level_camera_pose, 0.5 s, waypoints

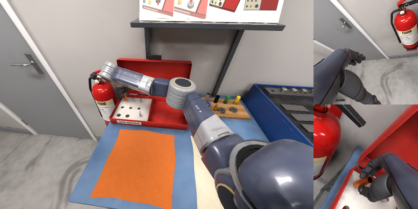R -197 431 561, 0 100 1, 11 -1 99, 14, tips 15 31 124, 24 59 125, 6 61 125, -10 43 56, -22 42 51. L -479 174 207, 0 100 0, 41 0 -91, 96, tips 15 12 123, 21 -106 124, 4 -106 125, -13 -107 122, -28 -104 102. Base. Head -24 42. Camera 1351, 0 67 74, 100 0 0
R451608390500600501511499599014t500500500i500500500m500500500r500500500l500500500 L380543302500600500541500409096t500500500i500500500m500500500r500500500l500500500 B500500500 E500500

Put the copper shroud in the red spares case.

R451609390500600500511500599013t500498500m500501500r499499501l501499501 B499500500
